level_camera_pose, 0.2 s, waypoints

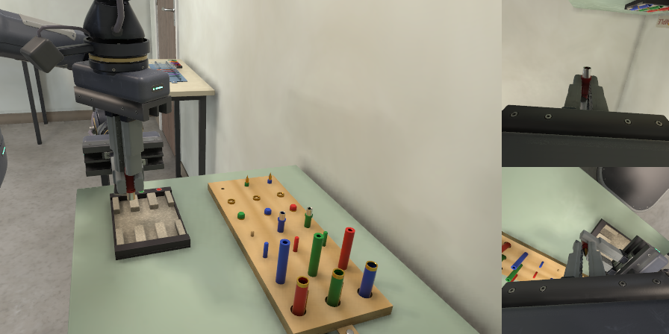R -144 212 439, 0 100 0, -87 0 50, 8. L -143 238 436, 36 0 -93, 93 0 36, 10. Base. Camera 374, 3 43 90, 100 -6 0
R464553360500600500413500550008 L464560359536500407593500536010 B500500500

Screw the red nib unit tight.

R464553360500600500413500550006 L464559359536500407593500536000
